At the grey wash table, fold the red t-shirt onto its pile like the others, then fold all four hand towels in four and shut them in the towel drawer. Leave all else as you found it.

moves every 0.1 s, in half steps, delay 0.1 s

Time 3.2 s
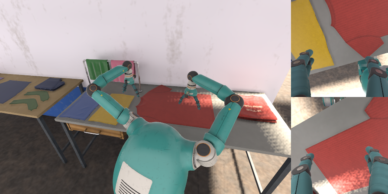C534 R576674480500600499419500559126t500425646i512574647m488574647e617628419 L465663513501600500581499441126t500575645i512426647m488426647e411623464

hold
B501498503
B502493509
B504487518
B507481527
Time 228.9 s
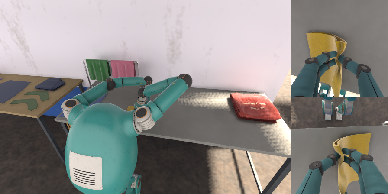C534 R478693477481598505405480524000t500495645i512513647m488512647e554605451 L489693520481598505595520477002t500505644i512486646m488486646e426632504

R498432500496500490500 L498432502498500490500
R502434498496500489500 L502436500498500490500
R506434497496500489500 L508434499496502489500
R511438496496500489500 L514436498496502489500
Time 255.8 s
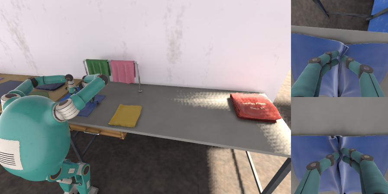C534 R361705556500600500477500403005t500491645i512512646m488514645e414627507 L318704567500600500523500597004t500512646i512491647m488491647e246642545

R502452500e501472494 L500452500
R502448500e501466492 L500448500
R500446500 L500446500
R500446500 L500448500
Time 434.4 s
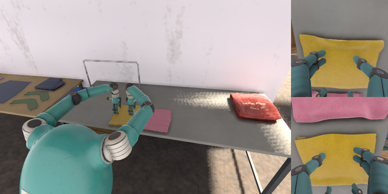C534 R465705505500600500480500402069t500456645i512543647m488542647e498648438 L434705511500600500520500598068t500543646i512458647m488458647e370645471

R502532502 L502532500
R500528502 L502528500
R500522500 L500522500
R500514500 L498514500
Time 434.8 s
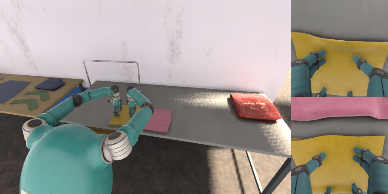C534 R466712505500600500481500402069t500456645i512543647m488542647e497650438 L434712511500600500518500598068t500543646i512458647m488458647e371648471

L500508500
L500502500
R500500500500498500500
hold
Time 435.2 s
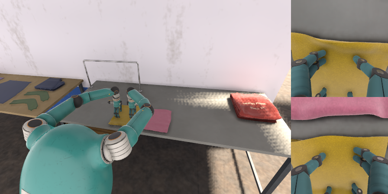C534 R466713505500600500481500402069t500456645i512543647m488542647e497651438 L434713511500600500518500598068t500543646i512458647m488458647e371649470

L500500500
hold
R500502500 L500504500
R500506500 L500506500
R500508500 L500506500
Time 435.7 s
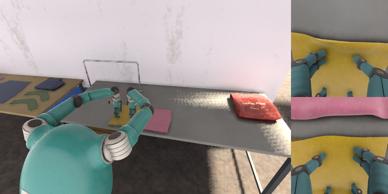C534 R466714505500600500482500402069t500456645i512543647m488542647e497651438 L434714511500600500518500598068t500543646i512458647m488458647e371649470

R500506500 L500508500m500499500
R500506500 Li500499500
Rm500501500 Lt500501500
L500506500
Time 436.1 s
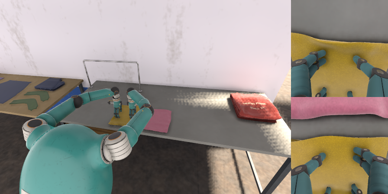C534 R466715505500600500482500402069t500456645i512542647m488542647e497652438 L434714511500600500518500598069t500544645i512458647m488458647e371649470

R500504500 Lm500499500
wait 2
R500506500t500505500i500495500m500495500 L500506500t500495500i500505500m500505500
hold
Rt500505500i500495500m500495500 Lm500505500
Rt500505500i500495500m500495500 L500508500t500495500i500505500m500505500
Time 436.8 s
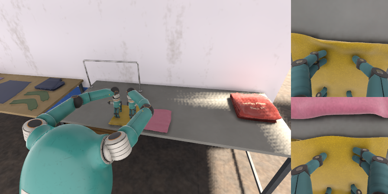C534 R465715505500600500482500402062t500460645i512540646m488539646e497652438 L434714511500600500518500598062t500540645i512461647m488461646e371649470

Rt500505500i500495500m500495500 Lt500495500i500505500m500505500
Rt500505500i500495500m500495500 Lt500495500i500505500m500505500
R500506502t500505500i500495500m500495500 Lt500495500i500505500m500505500
Rt500505500i500495500m500495500 Lt500495500i500505500m500505500
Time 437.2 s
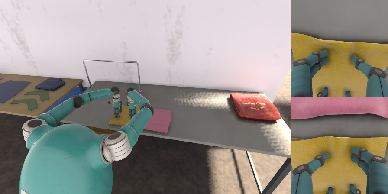C534 R465715505500600500482500402053t500465646i512536646m488535646e497652438 L434714511500600500518500598054t500536646i512465646m488465646e371649470

Rt500505500i500495500m500495500 Lt500495500i500505500m500505500
Rt500505500i500495500m500495500 Lt500495500i500505500m500505500
Rt500505500i500495500m500495500 Lt500495500i500505500m500505500
Rt500505500m500495500 L500506502t500495500i500505500m500505500
